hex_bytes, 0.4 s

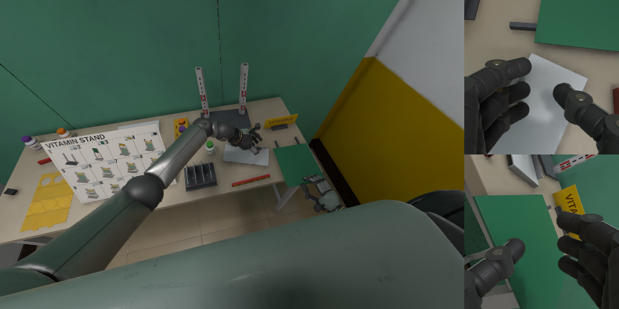R 329 718 311, -49 19 85, 22 -92 34, 28, tips 0 -24 145, 23 22 147, 0 22 147, -23 22 147. L 116 663 476, 64 73 25, 27 9 -96, 20, tips 0 20 145, 23 -18 146, 0 -18 146, -23 -18 146. Base. Camera 785, 0 84 54, 100 0 0

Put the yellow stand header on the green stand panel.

7A16527836B98E24DAC56800800800800800800800800800800800800800800800800800800D7D800800800800800800800800800800800800800800800
